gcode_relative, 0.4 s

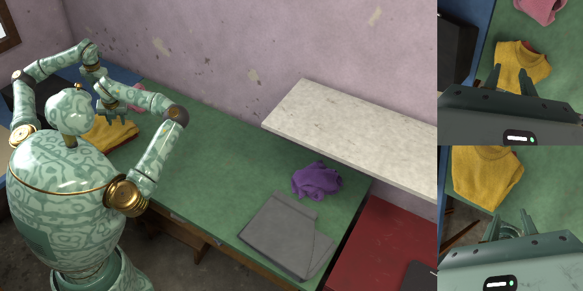R 409 91 207, 14 15 -98, 60 -80 -4, 41. L 528 303 200, 1 -1 -100, 18 -98 1, 39. Base. Camera -370 -891 1296, 59 37 -72, 53 -85 0

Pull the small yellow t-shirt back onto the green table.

T1 G91 G1 X46.4 Y22.4 Z-16.9 A0.3 B-3.6 C-12.4 S36.0
T2 G91 G1 X20.5 Y0.4 Z-20.9 A-0.3 B-1.8 C-4.1 S39.1
